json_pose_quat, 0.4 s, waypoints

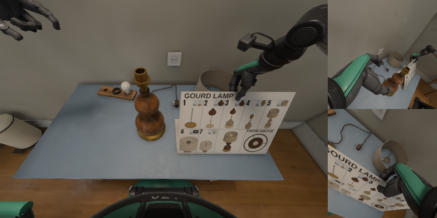R 424 -266 255, -35 1 -94, 94 -1 -35, 9, tips 15 33 124, 24 57 126, 7 58 125, -10 40 66, -22 39 60. L 469 321 451, -35 -74 -57, -91 42 0, 75, tips 15 -2 124, 24 -91 125, 7 -92 125, -10 -40 66, -21 -39 60. Base. Head 0 45. Camera 142 0 549, 60 0 -80, 0 -100 0
{"right": {"position": [0.424, -0.266, 0.255], "rotation": [0.127, -0.700, -0.692, 0.124], "gripper": 0.009, "thumb": [0.015, 0.033, 0.124], "index": [0.024, 0.057, 0.126], "middle": [0.007, 0.058, 0.125], "ring": [-0.010, 0.040, 0.066], "little": [-0.022, 0.039, 0.060]}, "left": {"position": [0.469, 0.321, 0.451], "rotation": [0.389, 0.476, -0.748, 0.249], "gripper": 0.075, "thumb": [0.015, -0.002, 0.124], "index": [0.024, -0.091, 0.125], "middle": [0.007, -0.092, 0.125], "ring": [-0.010, -0.040, 0.066], "little": [-0.021, -0.039, 0.060]}, "base": [0.000, 0.000, 0.000], "head": [0.001, 0.785]}

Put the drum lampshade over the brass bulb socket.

{"right": {"gripper": 0.000, "thumb": [0.015, 0.040, 0.124], "index": [0.024, 0.058, 0.126], "middle": [0.006, 0.053, 0.125], "little": [-0.021, 0.039, 0.060]}, "left": {"index": [0.024, -0.092, 0.125]}}
